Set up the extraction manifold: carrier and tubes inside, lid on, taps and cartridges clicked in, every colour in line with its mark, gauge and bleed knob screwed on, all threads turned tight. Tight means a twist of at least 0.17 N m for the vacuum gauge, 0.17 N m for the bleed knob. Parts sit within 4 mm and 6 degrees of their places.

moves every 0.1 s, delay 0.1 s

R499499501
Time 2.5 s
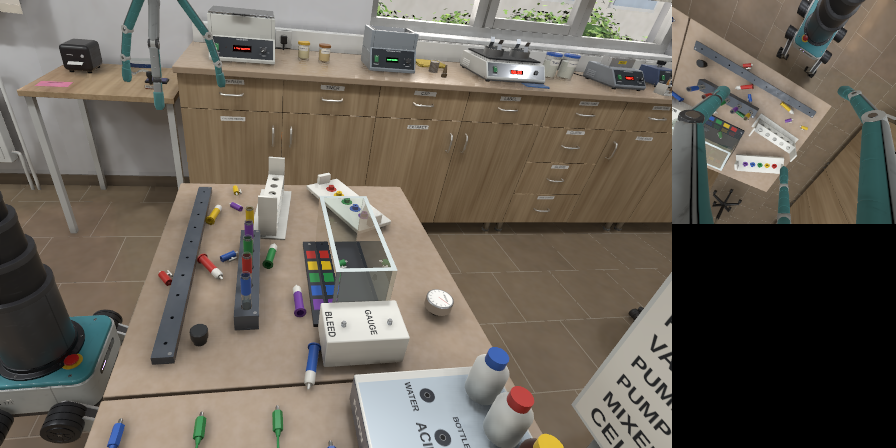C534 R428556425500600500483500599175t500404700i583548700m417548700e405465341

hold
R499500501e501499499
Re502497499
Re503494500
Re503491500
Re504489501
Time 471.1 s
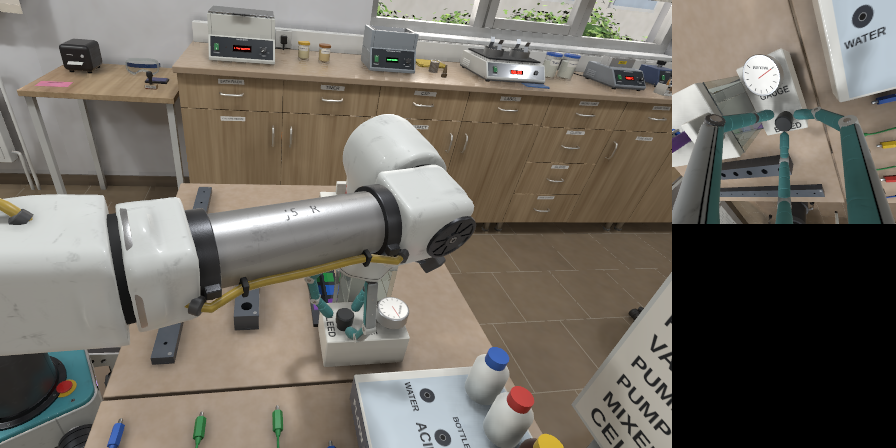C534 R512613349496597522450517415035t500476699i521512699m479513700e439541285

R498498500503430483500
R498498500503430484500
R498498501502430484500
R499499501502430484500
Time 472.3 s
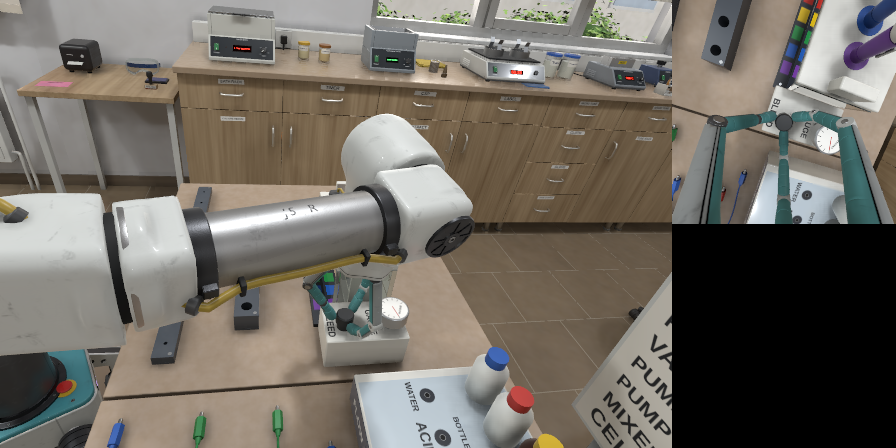C534 R513613349497597522600503500028t500479699i517511699m483510699e439541285

Ri502501501
R499498500500501500500t500502500i498499500m502499500
R499498500500508501500t500505500i495498500m505497500
R498498500500517503500t500505500i495497500
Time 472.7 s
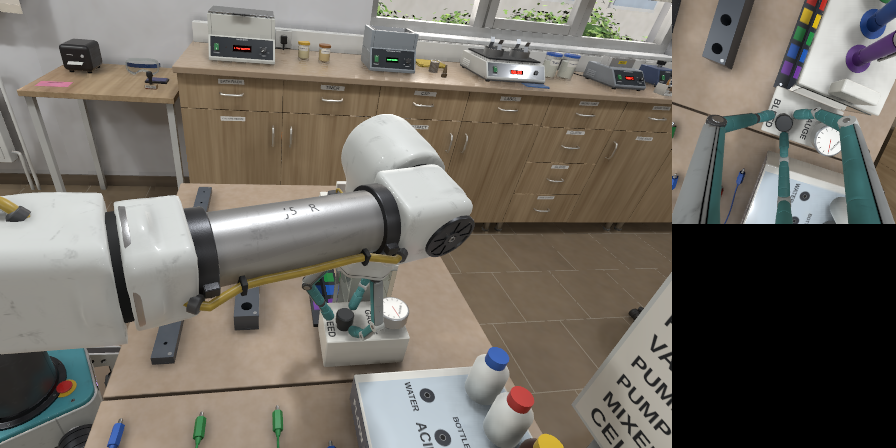C534 R513613349497597522600504500031t500479699i519511700m481511700e439541285

R498499500499532507500t500505500i495497500m504497500
R498499501498545510500t500506498i493496497m507495497
R499499501498553512500t500516494i480489491m519487491
R499498501498557513500t500518493i477488490m522485490
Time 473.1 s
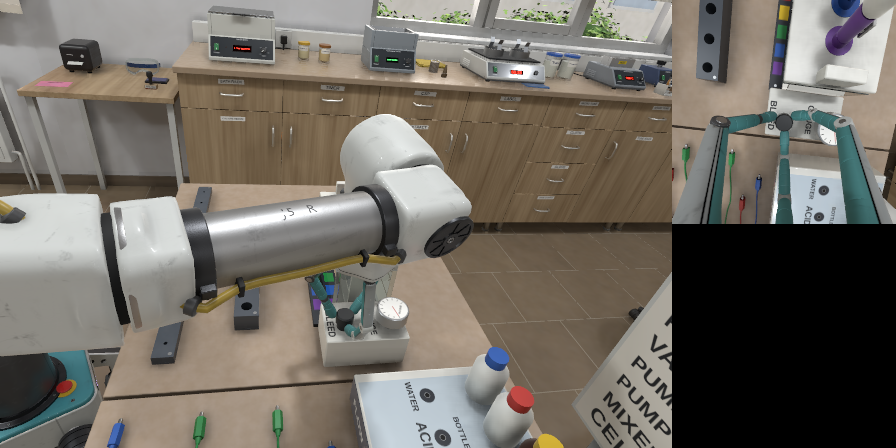C534 R512613349497598522592511463024t500481700i516509699m485510699e439541285

R499498501498558513500
R498497501498559513500t500518493i478488491
R498497500498559513500m522486490
R498497500498558513500
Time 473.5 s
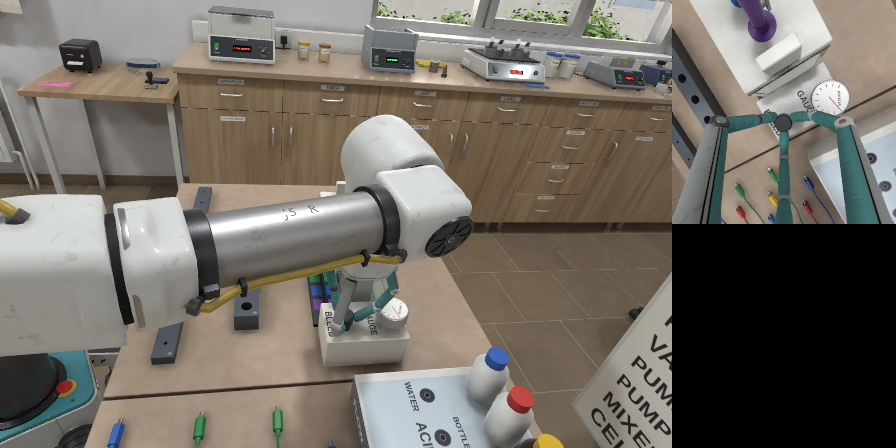C534 R512613349497598522547521414022t500482699i515508698m485510699e439541285

R499497500498550512500t500520493i476489491m523483490
R499497501499541510500t500522491i471490489m524477487
R499498501499534508500t500525490i467490487m524473486
R499498500499530507500t500526490i464491486m524470485
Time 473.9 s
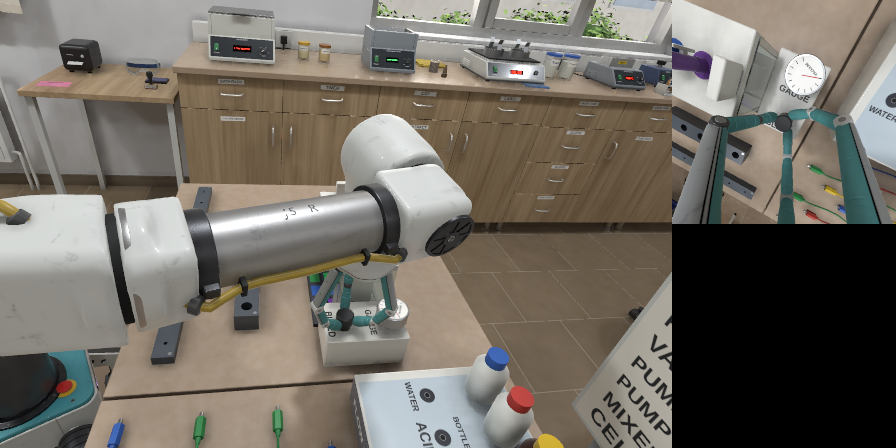C534 R512613349496598522492521403022t500483698i517504698m489514699e439542285

R499498500499523505500i464492486m524469484
R499498500500517504500i463494486m523468484
R499498500500513503500i462495486m522467484
R499498500500496499500
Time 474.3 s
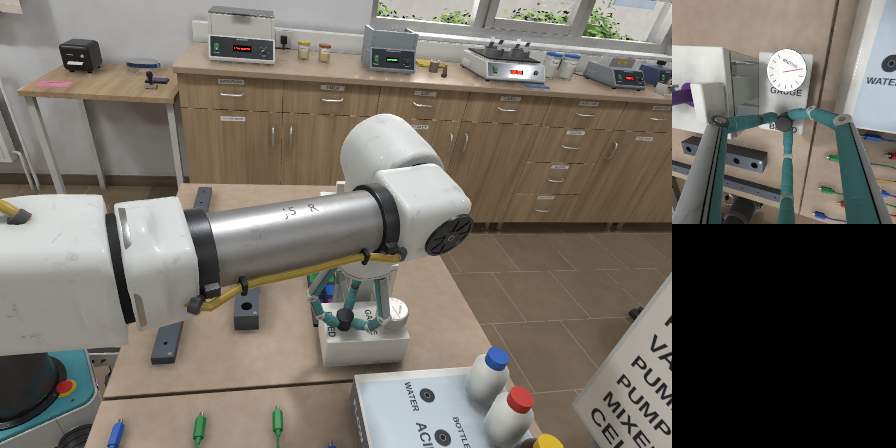C534 R512613349497598522467519408021t500483698i517503698m490514699e439542285

Ri462497486m522465483
hold
Ri462498487m522464483
hold
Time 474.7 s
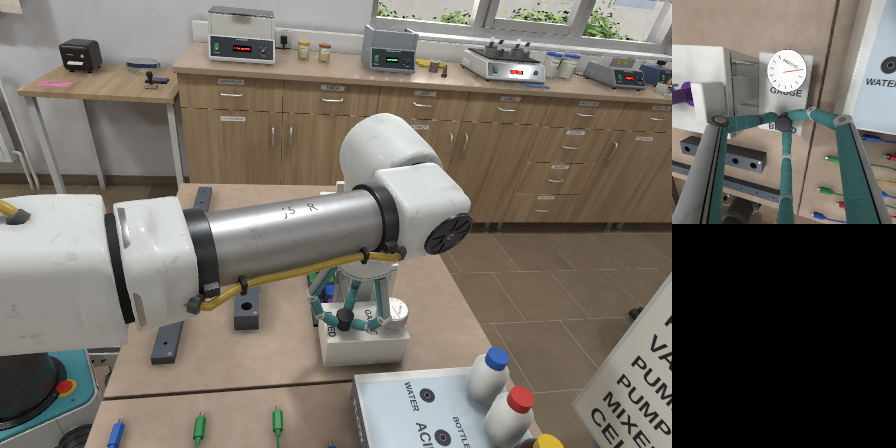C534 R512613349497598521472520406021t500483698i516504697m488512699e439542285

Rt500513496i482496495m514486493
Rt500501500i500499500m501500500
Rt500499500i501500500m499500500
R498499500t500498500i501501500m499500500
Rt500498500i501502500m498500500
Rt500498500i501502500
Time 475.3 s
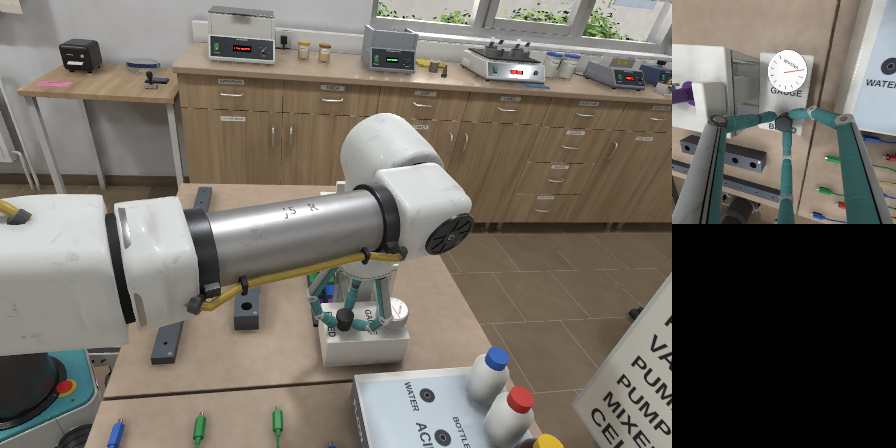C534 R512613349497598521472520406027t500480699i519506698m486514700e439542285

Rt500497500i503502500m497501500
Rt500498500i502501500
Rt500498500i502503501m495500500
Rt500498500i501504501m495499500
R499493500i501504501m496498500
